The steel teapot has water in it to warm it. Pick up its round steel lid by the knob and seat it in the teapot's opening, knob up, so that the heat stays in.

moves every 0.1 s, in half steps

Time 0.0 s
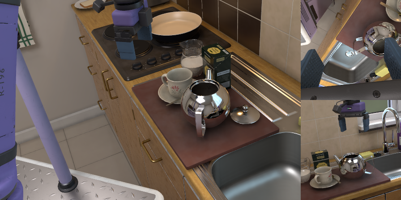C535 R479598447499600500539501592094e453505356

R497498499
R507502500500506500500
R520508502500516500500
R543520507500526500500
R568530509501534502500
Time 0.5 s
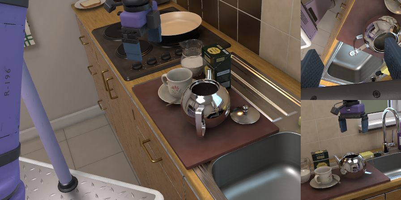C535 R486601448499600500551501586094e455506358

R588538511499538503500
R594542514498540501500
R599544514500540500500
R598542512500538500500
R598542512500538500500
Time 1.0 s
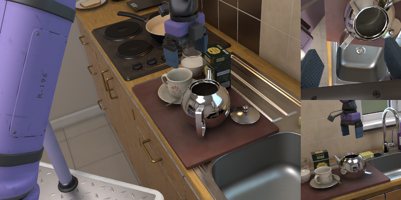C535 R512613452497600499579503561094e468516368

R596544513500538500460
R595542512500538500460
R598546512498540501460
R590552512499540503500
R580560511500538500500
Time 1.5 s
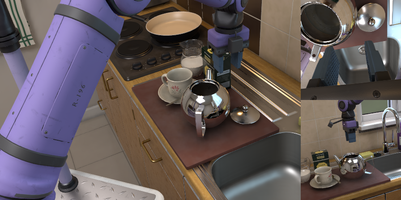C535 R539627456495600500596505528042e483532379

R566566510500538500500
R556574509498538501500
R545580506498534501500
R531582505500528500500
R517568502500518500500
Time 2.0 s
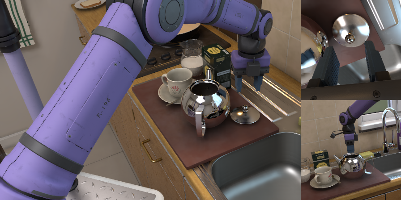C535 R552648458494600500600506497042e492549388

R509548499
R503522501
R499508498
hold
hold
hold
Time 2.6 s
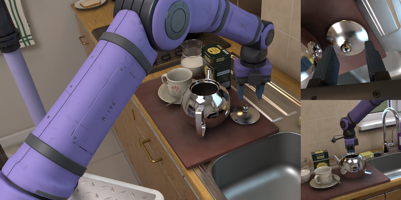C535 R553654458494600500600506496042e494554390

hold
hold
R495494499
hold
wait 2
R491506493501500497500
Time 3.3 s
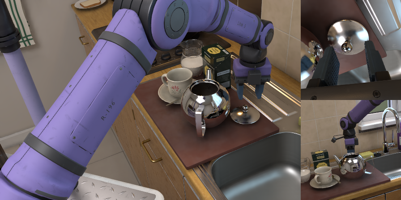C535 R552653458494600500600506496042e494553390

R487518489
R484532484
R482542481
R485538486
R490526492
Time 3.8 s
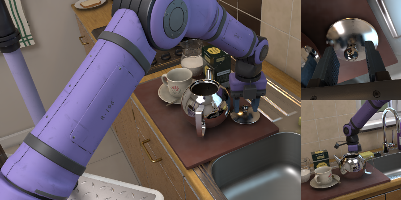C535 R549663454495600500600505496042e494553390

R495512496
hold
hold
R497496499500500500460
R497496499500500500460
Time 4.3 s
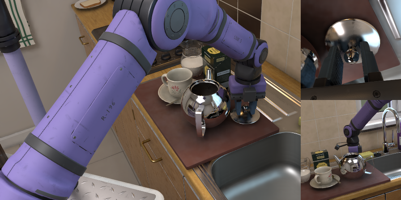C535 R549664454495600500600505496020e494554390

R497496499500500500470
hold
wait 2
R500484500
R502466499
R503438498
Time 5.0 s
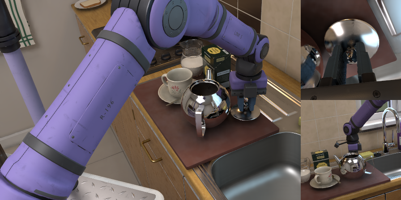C535 R549659454495600500600505496019e494552389

R503416498
R500398500e487454473
R492396502
R480400509
R466412517
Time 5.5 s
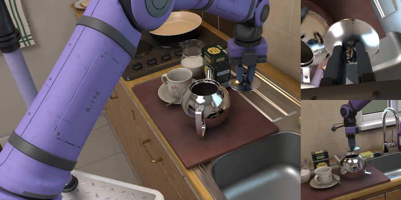C535 R547633456495600500600505496019e489541384

R468440516
R477462511
R487480505
hold
hold
hold
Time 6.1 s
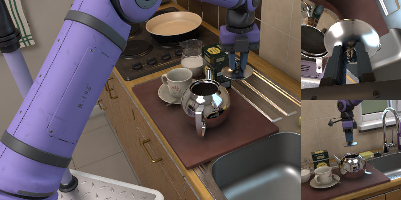C535 R544627458495600500600505496019e485537383

hold
R485498497
R470500497
R447502496
R428502496
R414502495
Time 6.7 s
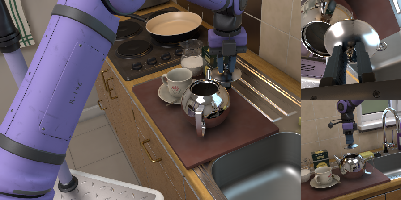C535 R533628457495600500600505496019e479532382

R417504493
R437514495
R463522496
R485524497
R495520499
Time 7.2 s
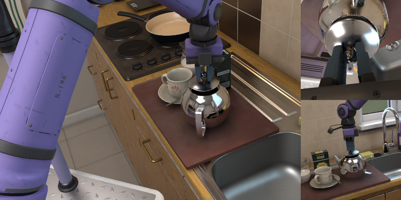C535 R520632456495600500600505496019e473528382

R497518499
R497514499
R497508499
hold
hold
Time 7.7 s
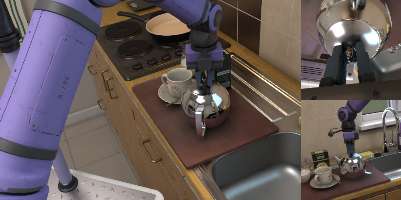C535 R520636456495600500600505496019e474529383

R497498499500502500531
hold
hold
hold
R497490499
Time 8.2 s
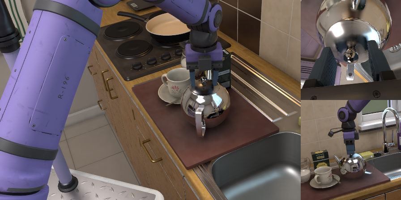C535 R520636456494600500600506495050e473529383

R497476499
R501454506
R506434518
R510424533
R516424546
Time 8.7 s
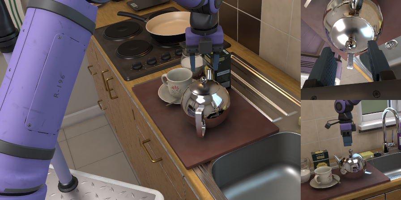C535 R522623460494600500600506495050e472527382

R517440548
R512458537
R507476519
hold
hold
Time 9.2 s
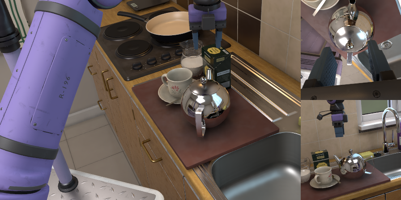C535 R525613468494600500600506495050e473531385

hold
hold
hold
hold
hold
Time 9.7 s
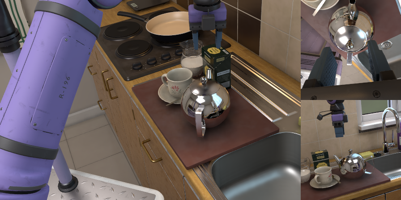C535 R525613468494600500600506495050e473531385

hold
hold
hold
hold
hold
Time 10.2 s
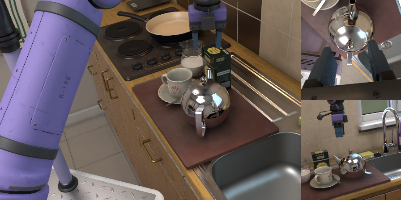C535 R525613468494600500600506495050e473531385

done
